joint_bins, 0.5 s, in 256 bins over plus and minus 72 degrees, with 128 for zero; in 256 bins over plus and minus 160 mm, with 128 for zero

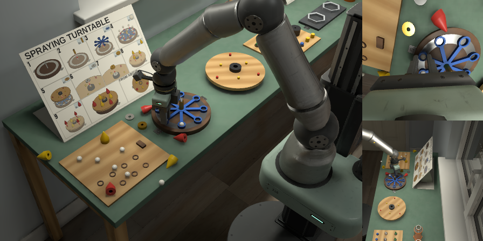R joints 52 25 -22 116 14 42 -20, 189 -425 41, 0 0 -100, -89 -46 0, 23. Torso joints 356. Camera 882 282 978, -53 -49 -69, -68 73 1

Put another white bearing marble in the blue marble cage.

124 126 127 123 126 135 133 71 128
